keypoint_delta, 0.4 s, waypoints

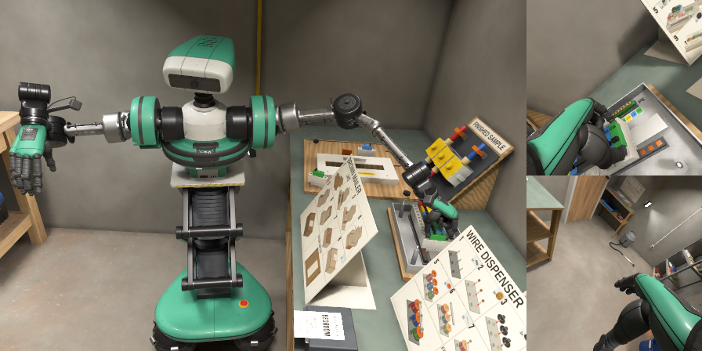R -555 516 874, 0 100 0, 11 0 -99, 96, tips 15 -12 123, 21 106 124, 4 106 125, -13 107 122, -28 104 102. L 561 733 952, 0 100 -1, -99 0 15, 25, tips 15 -19 124, 15 -72 125, 7 -45 63, -10 -43 56, -22 -42 51. Base. Camera 826, 1 49 87, 100 -3 0

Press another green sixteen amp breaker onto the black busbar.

R499501500t500500500 L500497500495500500504499498t501501500i501498500m500500500r500500500l501501500 B500500500
